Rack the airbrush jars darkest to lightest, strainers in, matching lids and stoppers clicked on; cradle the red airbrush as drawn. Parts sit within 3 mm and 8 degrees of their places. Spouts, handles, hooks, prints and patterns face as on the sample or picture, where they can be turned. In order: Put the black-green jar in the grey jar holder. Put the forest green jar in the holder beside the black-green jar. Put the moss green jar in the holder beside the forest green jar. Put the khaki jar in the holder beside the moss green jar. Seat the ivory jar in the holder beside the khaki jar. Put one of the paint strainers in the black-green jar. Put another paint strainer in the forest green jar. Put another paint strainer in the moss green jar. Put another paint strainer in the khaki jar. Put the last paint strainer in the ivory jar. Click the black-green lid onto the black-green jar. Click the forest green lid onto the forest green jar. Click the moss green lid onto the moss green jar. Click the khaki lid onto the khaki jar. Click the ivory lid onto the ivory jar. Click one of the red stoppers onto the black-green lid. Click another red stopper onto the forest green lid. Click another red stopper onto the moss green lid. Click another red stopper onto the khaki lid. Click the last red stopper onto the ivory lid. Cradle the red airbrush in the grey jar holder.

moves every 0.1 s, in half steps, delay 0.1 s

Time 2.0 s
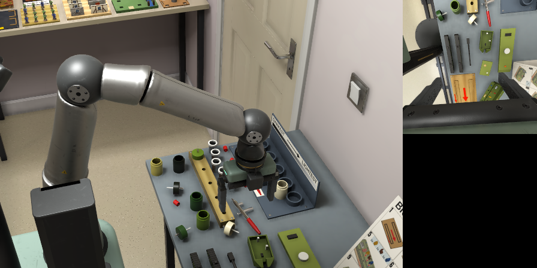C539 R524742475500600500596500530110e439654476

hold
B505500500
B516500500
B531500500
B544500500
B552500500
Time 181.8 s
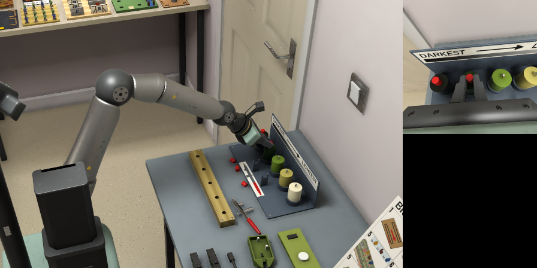C539 R555794591569570521529500404013e441710549

R496544499
R496546499
R496546499494500511500
R496548499
hold
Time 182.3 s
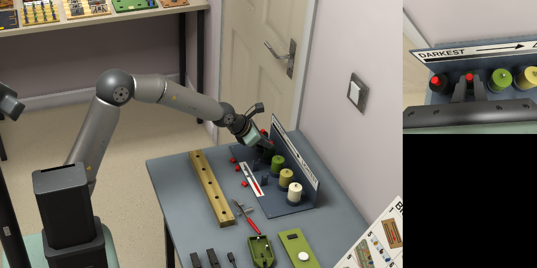C539 R555794591569569522530500404013e441710549

hold
R496532499495500509500
R498518499495500507500
R498510499
R498504499499500504511
R498502499
hold
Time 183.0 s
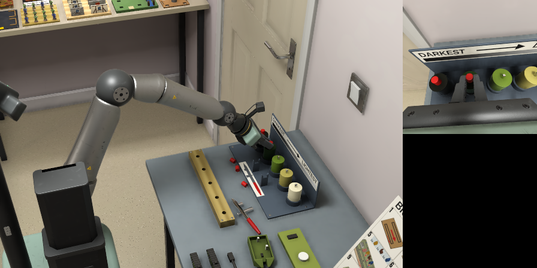C539 R555794591568570521530500404015e441710549

hold
R500500500
R500490500
R500478500
R500470500
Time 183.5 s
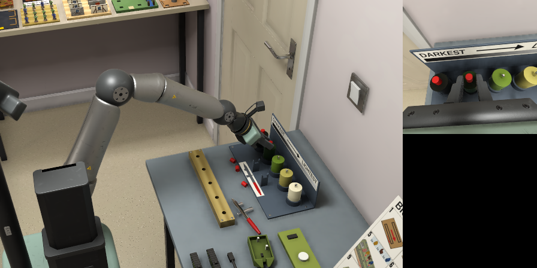C539 R554793591568571521530500404024e441709549

R502470501
R509482503
R516496503500500500476
R512504502
R502506501
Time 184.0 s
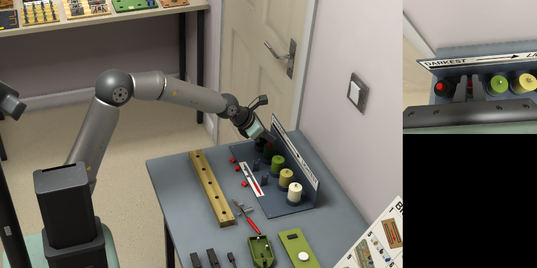C539 R557788591568571520529500404000e441709548

R499508502
R499510502
R500512500
R500516500499500502500
R500522500
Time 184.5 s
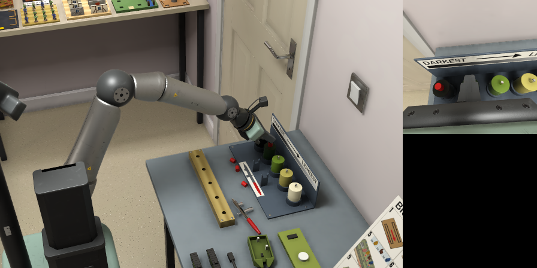C539 R557790592568570521530500404000e441709548

R498530499499500504500
R498538499
R497544501497500508500
R497548501
R496550501
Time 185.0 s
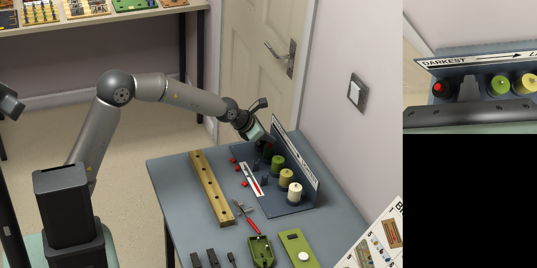C539 R557790592569569522530501405000e442710548

R496550499
hold
hold
R496532501495500509500
R497516501
R499504502498500506500
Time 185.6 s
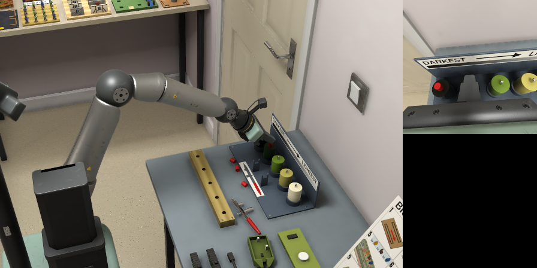C539 R557790591569569521530500405000e441709548

R500496500
R494484498498502506500
R487478494496504511524
R463500485492510529500
R440526477489516545500
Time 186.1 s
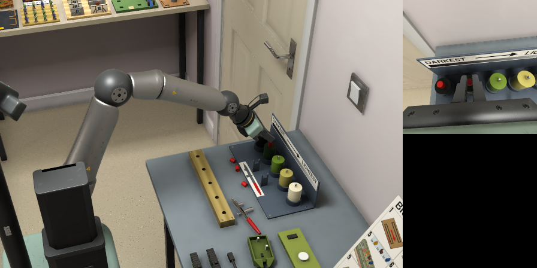C539 R554787590563575518527500404023e440709547

R429536473488518553500
R428538471489520556500
R427538473491520556500
R426538474494520553500
R440542479497516546500
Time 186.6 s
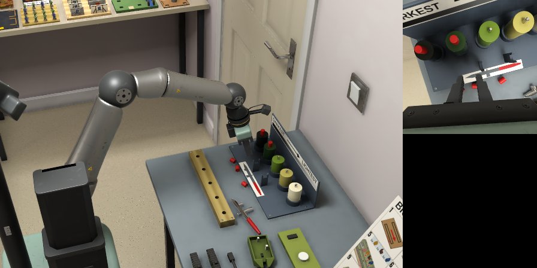C539 R535797583521598502510500400024e443710548

R456544487499512534500
R477540492498506518500
R491530497500502506500
R498516499
hold
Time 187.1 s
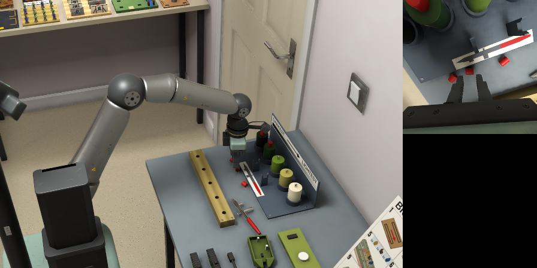C539 R526806580500600500502500400024e448713550

hold
hold
R501506498
R500512500
R500520500
R500526500
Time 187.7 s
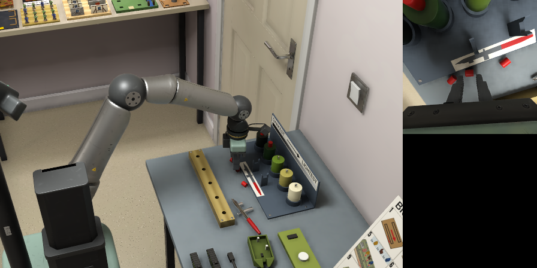C539 R527808581500600500502500400024e449714550

R500522500
R500514500
R500508500
hold
hold
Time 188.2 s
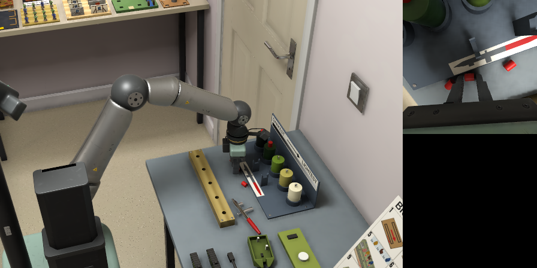C539 R527813580500600500502500400024e450715551

R500500500499500502487
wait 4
R500500500500500500494
hold
hold
R496492499500506500500
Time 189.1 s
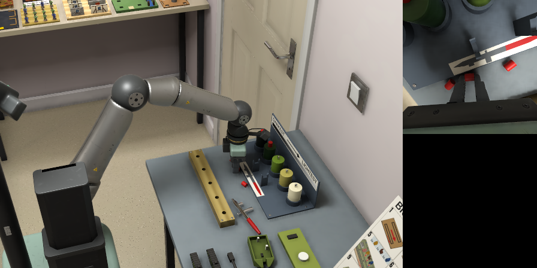C539 R527813581499600500502500400017e450715551

R492486497500514500500
R484488497501526498500e484488492
R478498497500534500500e481486493
R480506497500528500500
R488514498500516500500
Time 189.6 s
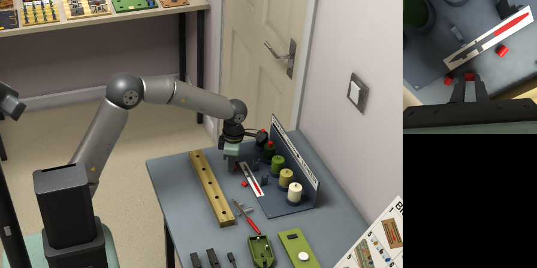C539 R523811580500600500481500402017e447713550

R497510497500508500500
hold
R500502500
hold
R500500500500500500512
hold
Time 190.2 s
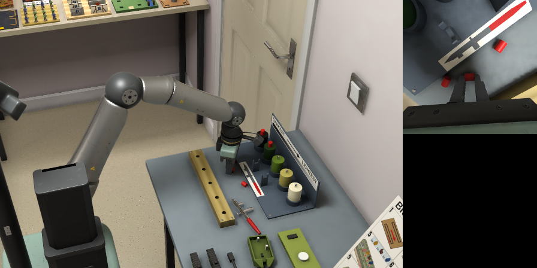C539 R522813579500600500476500403017e446713551

hold
hold
R500498500
R500488500
R499478502499496502500
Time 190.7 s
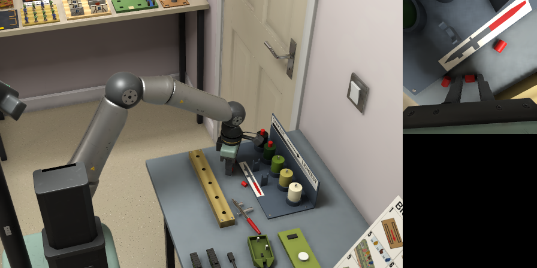C539 R522812579500600500476500403029e446713551

R499472502500486506500
R499472504502476511496
R497482503502464518500
R496496505500454523500
R499502504497450527500
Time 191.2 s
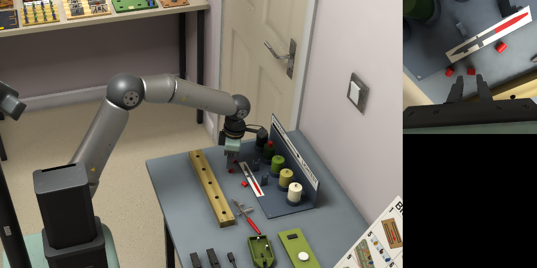C539 R522806580494600501489500401025e448713549

R497500501497448527500
R498500499495448526500
R500500500491450525500
R500500500488450523500
R501498498486450521500
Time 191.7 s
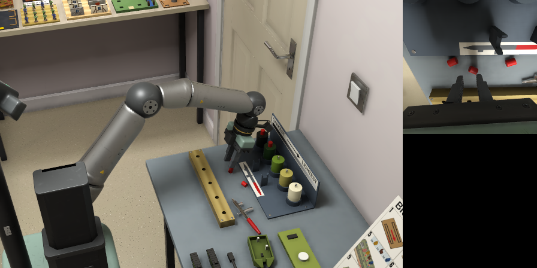C539 R521806580470594486542500409025e460723553

R503498497485450520500
R503500497483448519500
R503500497480448516500
R505498498478450514500
R508498496478452514500
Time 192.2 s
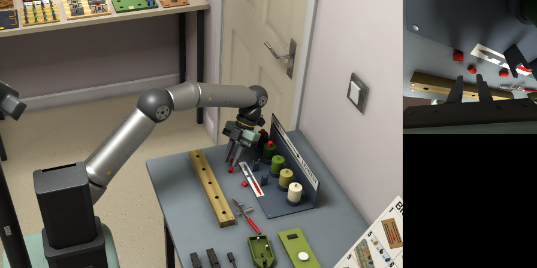C539 R522805580468583455580500441025e465733562

R510498497479452512500
R506496500483462507500
R504498501489476502500
R503500499494490500500
hold
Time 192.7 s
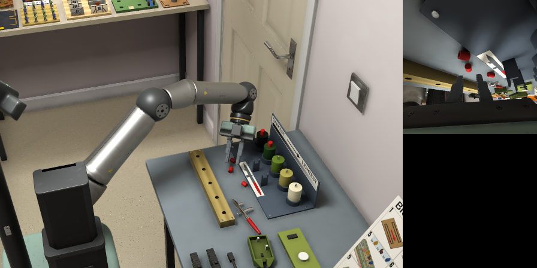C539 R524805579482571432597500475025e463737568

R501500498500500500500
hold
R500502500
R497508501
R494516500500502500500
R494522500
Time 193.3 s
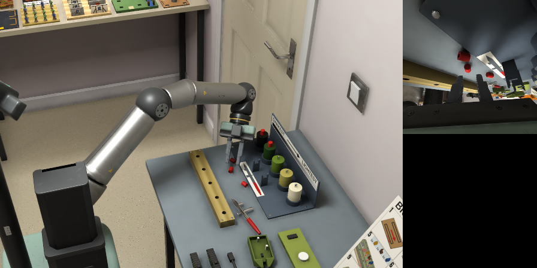C539 R524805579483571431597500476025e463737569

R498524499
R500518500
R500512500
hold
hold
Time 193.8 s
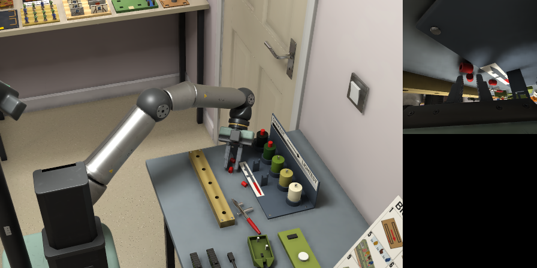C539 R523811579483571432597500475025e464739570

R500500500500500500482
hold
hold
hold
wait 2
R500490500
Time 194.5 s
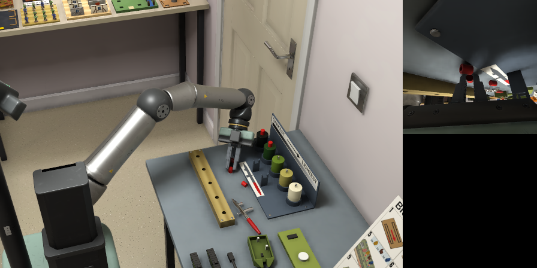C539 R523811579482571432597500475013e464739570

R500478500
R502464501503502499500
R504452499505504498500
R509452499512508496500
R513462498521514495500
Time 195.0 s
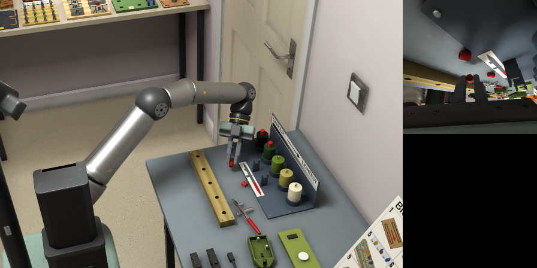C539 R523803579482572433596499474014e463736568

R520474498529520491500
R525482500534524486500
R529488502540528482500
R532492500541530478500
R534492499540530476500
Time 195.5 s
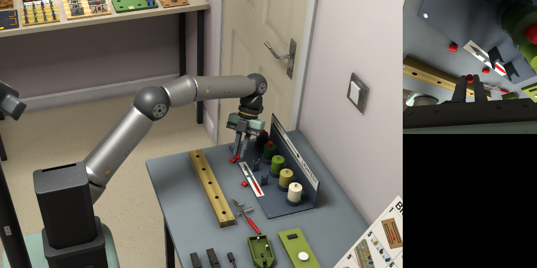C539 R529796579480590460589500455013e463728558

R536492500539530473500
R538490500538530471500
R539490499536528470500
R539488499533528467500
R541486497531530464500
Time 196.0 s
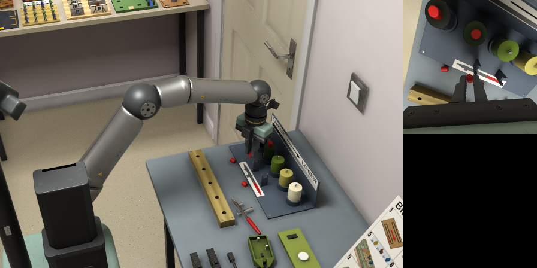C539 R539794579500600499573500431013e458717545

R541486497530530464500
R542486494528530463500
R542482494524528460500
R543482492523528459500
R541482491521530458500
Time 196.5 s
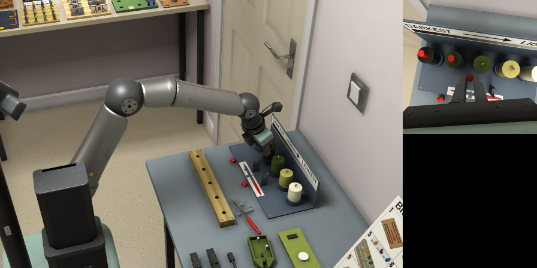C539 R551790578537590521550500413013e448709538

R539484490516528459500
R528498493510520470500
R517512495506510483500
R507512498503504492500
R500504500
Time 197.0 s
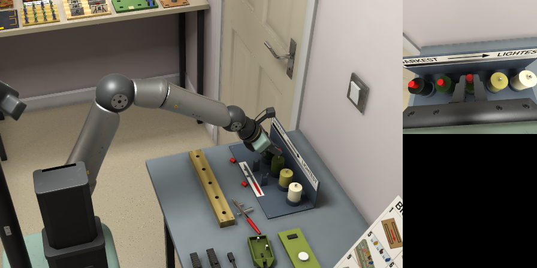C539 R560789575567571521530500405013e443707539

hold
hold
R500506500
R500512500
R500518500
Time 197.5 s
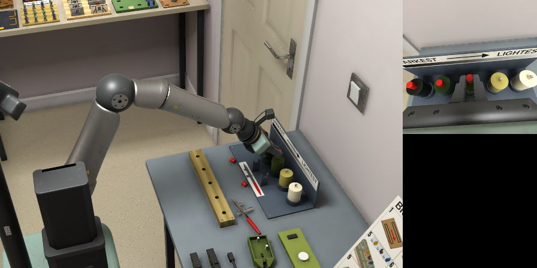C539 R560789575567571521530500405013e443707539

R500518500
R500516500
R500514500
R500512500
hold
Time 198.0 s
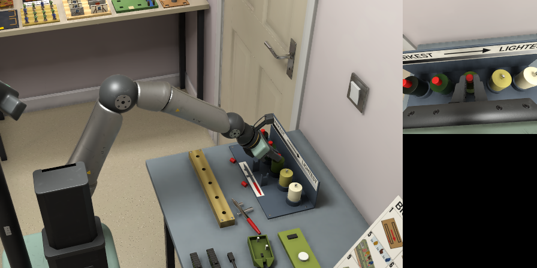C539 R560794575568571521530500405013e445708540

R501510498
hold
hold
R498506499
R498502499497500501511
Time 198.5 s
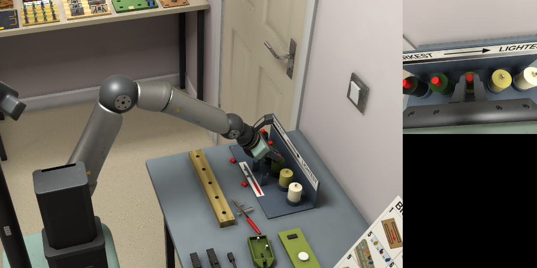C539 R560794575568570521530500405013e445708539

R500500500
hold
hold
hold
R500490500
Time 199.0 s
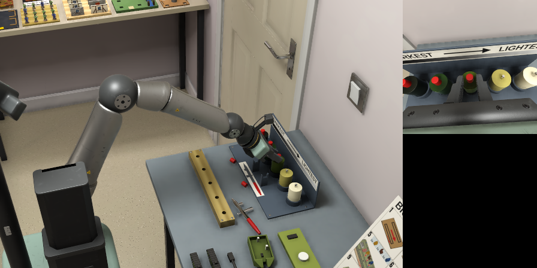C539 R560794575568571521530499405024e444708540

R500480500
R500474500
R502476501
R508484503
R513496505502500501476
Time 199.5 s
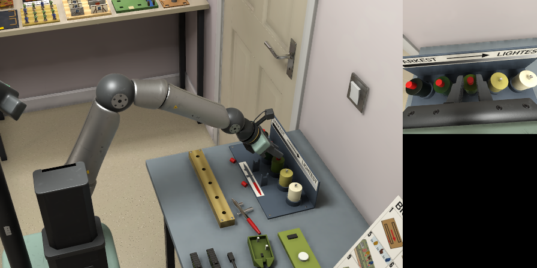C539 R560789575568571521530499405024e442707540

R510504501
R504506499
R499506502
R500510500
R500512500
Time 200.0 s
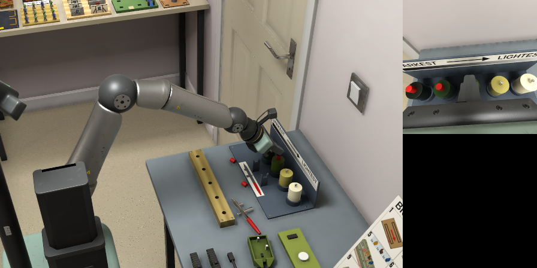C539 R562789576567571521530500405000e444708540

R500516500499500502500
R498522499
R498530499
R498538499498500506500
R498544499
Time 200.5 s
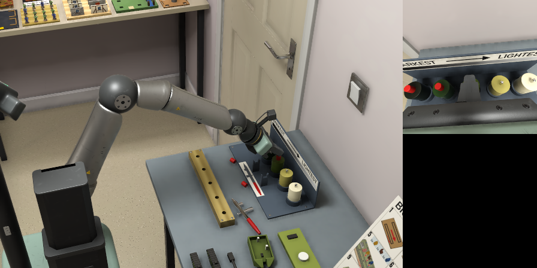C539 R562790576569569522530500405000e445708540

R498548499
R498550499
hold
R496550501
hold
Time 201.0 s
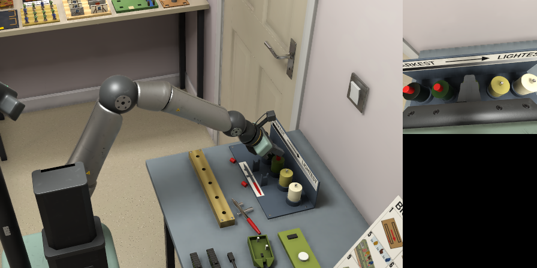C539 R562790576570568522530500405000e445708539

hold
R497532501
R497516501497500509500
R499504502
R498496499
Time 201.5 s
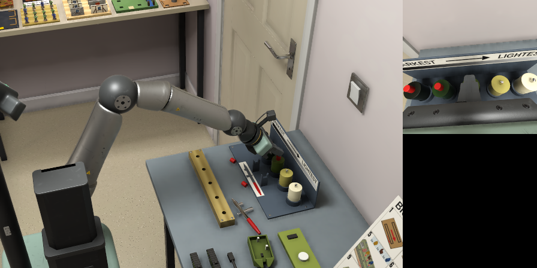C539 R562790576569569522530500405000e445708539

R495484502496498505500
R482478509496496511526
R453500520491492526500e491494495
R424526529483486543500
R410536532480482550500
